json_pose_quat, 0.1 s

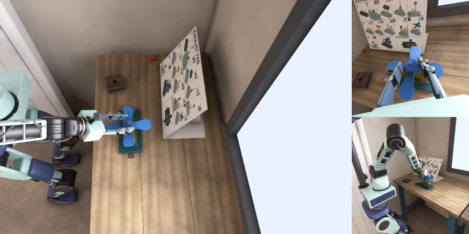R 495 -81 146, 74 31 -60, 38 -92 1, 49. Base. Camera 568 -545 1058, 12 46 -88, 99 -11 8
{"arm": {"position": [0.495, -0.081, 0.146], "rotation": [0.086, -0.876, -0.176, -0.441], "gripper": 0.049}, "base": [0.000, 0.000, 0.000]}

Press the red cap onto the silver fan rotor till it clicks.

{"arm": {"position": [0.495, -0.080, 0.150], "rotation": [0.085, -0.877, -0.177, -0.439]}}
